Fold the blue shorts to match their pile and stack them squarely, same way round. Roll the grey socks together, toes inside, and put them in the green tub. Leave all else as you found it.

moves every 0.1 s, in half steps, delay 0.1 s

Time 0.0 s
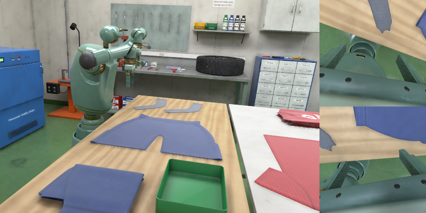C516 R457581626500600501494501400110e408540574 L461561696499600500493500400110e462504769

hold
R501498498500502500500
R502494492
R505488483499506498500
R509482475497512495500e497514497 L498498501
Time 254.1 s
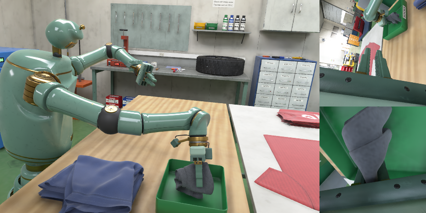C516 R540622429508592462524536590015e464571439 L496559541548524416470595510012e424530642

R505514536513498499500
R504512532515498500500
R505510528516498500500
R503510526515498500500
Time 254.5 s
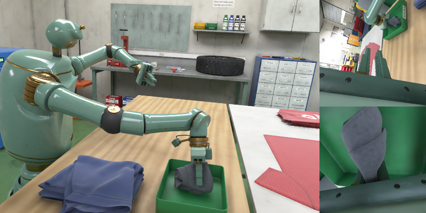C516 R541626439508595470523527593015e465572443 L496559540548524416470595510012e424530642

R502506523515496500500
R501504519513498499500
R501502511509498498500
R500502506506498500500
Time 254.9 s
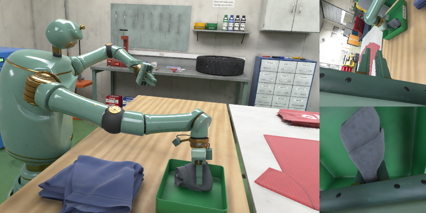C516 R542628443508598481521517596015e465573444 L496559541548524416470595510012e424530642

R499500502508500500500
R499500502513498497500
R500502500518498494500
R498502499524498496500
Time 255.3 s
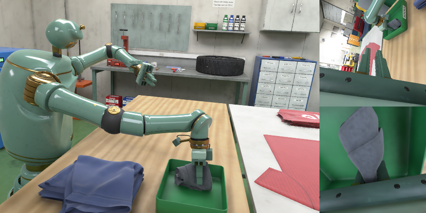C516 R542629444509599487520511597015e465573443 L496559541548524416470595510012e424530642

R498502499526496495500
R498502499526496495500
R499500498526496495500
R498500499526496495500
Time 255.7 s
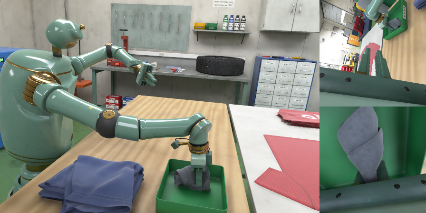C516 R542629444513599506518492598015e462574438 L496559541548524416470595510012e424530642

R498500499526498495500
R500500500526498495500
R499500498520496495500
R498500499513498497500
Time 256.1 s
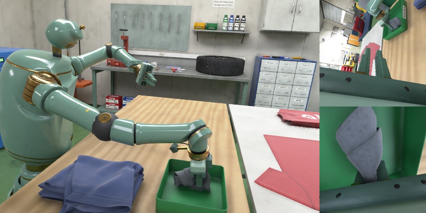C516 R542629444517595525516472595015e461576435 L496559541548524416470595510012e424530642

R498498499509500498500
hold
hold
hold
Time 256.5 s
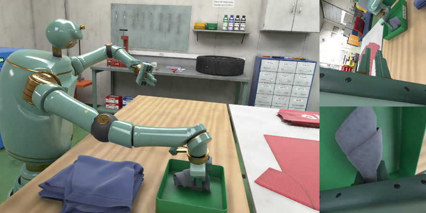C516 R542629444518593532514466593015e460576434 L496559541548524416470595510012e424530642

hold
R500498500500500500512
R498496499500500500522
R499496498
R499496498500500500509
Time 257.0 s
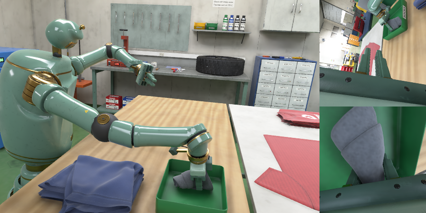C516 R542629444518593532514466593037e460576434 L496559541548524416470595510012e424530642

R499494498
R499494498500500500510
R499494498
R499496498500500500509
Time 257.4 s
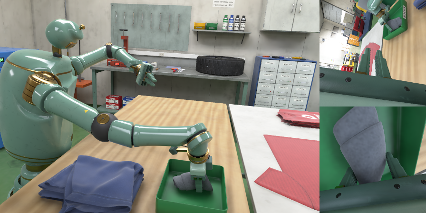C516 R542628443518593532514466593056e460575434 L496559541548524416470595510012e424530642

R499496498
R499496498500500500510
R499494498
R499494498 L498498499500500500505
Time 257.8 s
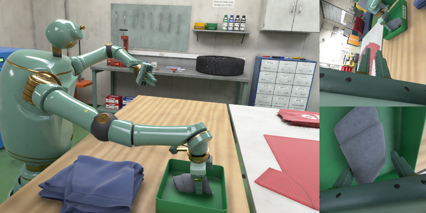C516 R542627443518593532514466593075e460575434 L496559541548524416470595510012e424530642

R497492497
R496486493500500500504 L498500499500500500511
R495476488
R493468486500500500503 L499498502500500500513
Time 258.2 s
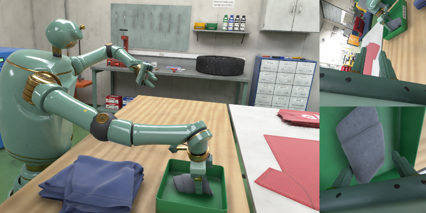C516 R542625442518593532514466593079e460575433 L496559540548524416470595510028e424530642

R492462485
R492460485500500500503 L498498499500500500513
R490458489
R491458494498500501506 L498500499500500500514
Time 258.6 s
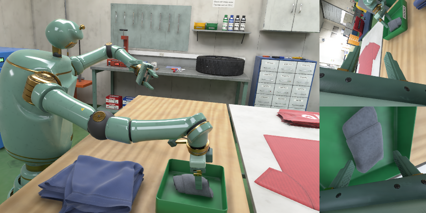C516 R540618438518593532514466593085e458572430 L496559541548524416470595510054e424530642

R491458495493500502500e497478489
R490458497489500503506 L500500500500500500513
R490458497486502505500
R490460499484502504506 L498498499500500500513
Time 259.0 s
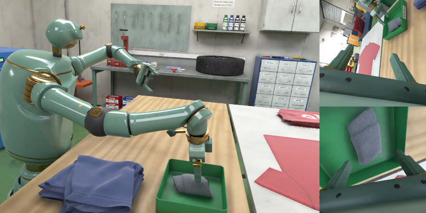C516 R538609437517595527515471594097e458568427 L496559541548524416470595510081e424530642

R490458499484502504500
R489458501486502505505 L498498501500500500511
R490460506486500505500
R492464506486500505500 L500500500500500500505
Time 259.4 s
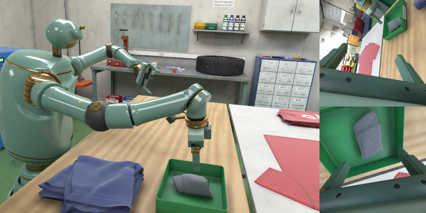C516 R536600437514598516517482597108e458564427 L496559541548524416470595510105e424530642

R494472507491502504500
R497482505496502501500 L498498499
R497490503498500501500
hold
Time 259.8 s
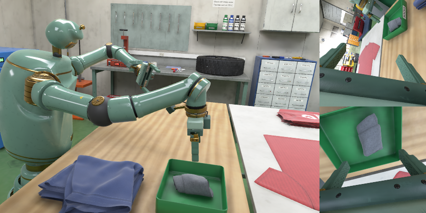C516 R535594439512599509519489598108e459560428 L496559541548524416470595510110e424530642

hold
hold
R490488497
R482474497498500499500
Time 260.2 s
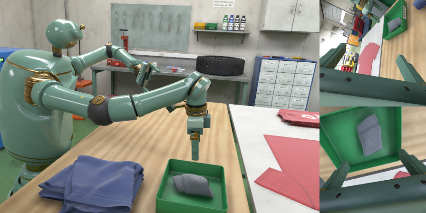C516 R535594439511599508518490598108e460560429 L496559541548524416470595510110e424530642

R469458494496500499500
R456446492496500499500
R449444490496500499500
R443448487496500499500
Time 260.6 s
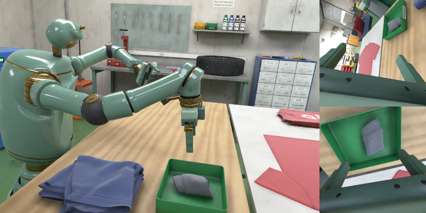C516 R529585438512599506518492598108e455558423 L496559541548524416470595510110e424530642

R440452486496500499500
R437458487496500501500
R436464485496502501500
R434466482
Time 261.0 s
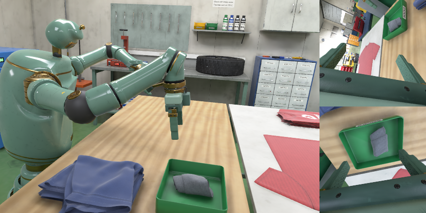C516 R518576435514599503518495598108e447553413 L496559541548524416470595510110e424530642

R430470481498500499500e443476458
R427474480498500499500
R425478478498500501500
R429482479498500501500
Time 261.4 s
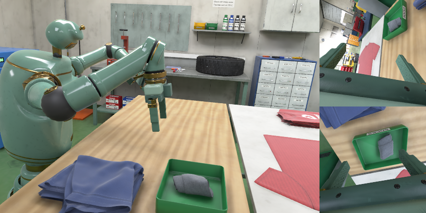C516 R501569431515599499519498598108e435549404 L496559541548524416470595510110e424530642

R444488483498500501500e456496478
R462494488e469498485
R481498495e485500494
R494500498500500500500e494502500
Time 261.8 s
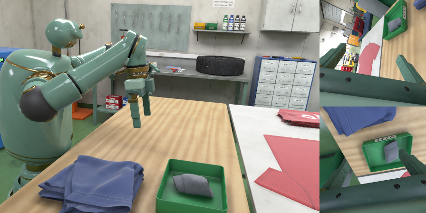C516 R489566427515599497519500598108e425548399 L496559541548524416470595510110e424530642

Re498500501
hold
hold
hold
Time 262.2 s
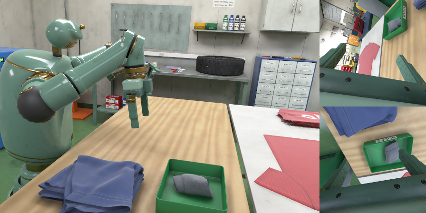C516 R489566427515599497519500598108e425549399 L496559541548524416470595510110e424530642

hold
hold
hold
hold
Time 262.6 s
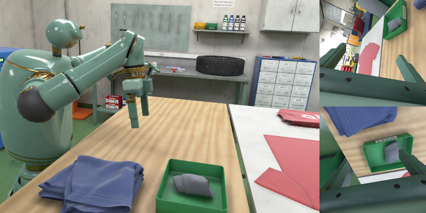C516 R489566427515599497519500598108e425549399 L496559541548524416470595510110e424530642

hold
hold
hold
hold
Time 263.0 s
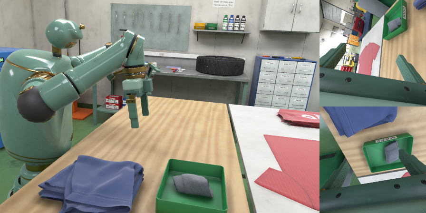C516 R489566427515599497519500598108e425549399 L496559541548524416470595510110e424530642

done
